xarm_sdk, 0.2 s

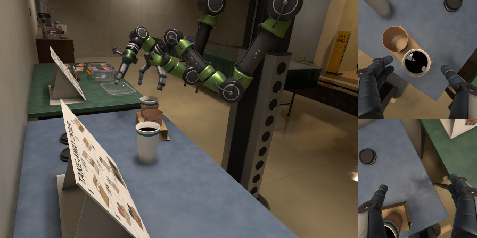R 549 -297 202, 39 -18 -91, -43 -90 0, 126, tips 0 -72 146, 12 72 146, -12 71 146. L 460 -123 210, 30 16 -94, 45 -89 -1, 98, tips 0 58 145, 12 -57 147, -12 -57 147. Base. Camera 922 889 520, -49 -78 -39, -86 51 6
right.set_servo_cartesian([549.5, -296.6, 202.2, -179.7, -25.1, -25.3])
right.set_gripper_position(850)
right.move_thumb(0.0, -72.5, 145.6)
right.move_index(11.5, 71.6, 146.4)
right.move_middle(-11.5, 71.1, 146.4)
left.set_servo_cartesian([460.3, -122.6, 209.9, -179.3, -19.9, 26.6])
left.set_gripper_position(663)
left.move_thumb(0.0, 58.4, 145.1)
left.move_index(11.5, -57.4, 146.6)
left.move_middle(-11.5, -56.9, 146.7)
base.move(0.0, 0.0, 0.0)

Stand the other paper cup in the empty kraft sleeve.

right.set_servo_cartesian([549.5, -296.3, 202.3, -179.8, -25.1, -25.3])
right.move_thumb(0.0, -73.0, 145.9)
right.move_index(11.5, 71.5, 146.5)
right.move_middle(-11.5, 71.2, 146.3)
left.set_servo_cartesian([460.3, -122.4, 211.3, -179.1, -19.9, 26.6])
left.set_gripper_position(667)
left.move_thumb(0.0, 58.4, 145.0)
left.move_index(11.5, -58.3, 146.5)
left.move_middle(-11.5, -57.3, 146.6)
base.move(0.1, 0.0, 0.0)
